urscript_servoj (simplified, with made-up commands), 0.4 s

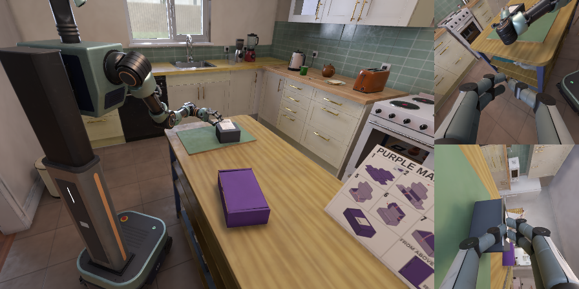R joints 27 -1 57 -85 -104 102, 500 -454 945, -24 -97 -8, -9 -6 99, 0, tips 0 -7 145, 12 5 146, -12 5 146. L joints 39 -4 71 53 -100 -13, 606 15 1014, 0 -82 -57, -87 28 -41, 3, tips 0 11 145, 12 -10 147, -12 -10 147. Torso joints 753. Base. Camera -602 -762 1473, 82 24 -52, 29 -96 3
right: servoj([0.4711, -0.0206, 0.9887, -1.4827, -1.8097, 1.7790])
right: rq_move(255)
right: set_thumb([0.000, -0.007, 0.145])
right: set_index([0.012, 0.005, 0.146])
right: set_middle([-0.012, 0.005, 0.146])
left: servoj([0.6828, -0.0664, 1.2306, 0.9285, -1.7437, -0.2215])
left: rq_move(249)
left: set_thumb([0.000, 0.011, 0.145])
left: set_index([0.012, -0.010, 0.147])
left: set_middle([-0.012, -0.010, 0.147])
set_torso([0.753])
set_base([0.000, 0.000, 0.0000])

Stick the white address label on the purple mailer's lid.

right: servoj([0.4001, -0.0082, 1.3104, -1.3635, -1.8091, 1.7285])
right: rq_move(254)
right: set_thumb([0.000, 0.005, 0.138])
right: set_index([0.012, -0.005, 0.141])
right: set_middle([-0.012, -0.007, 0.141])
left: rq_move(248)
left: set_thumb([0.000, 0.011, 0.146])
set_base([0.000, 0.000, 0.0002])
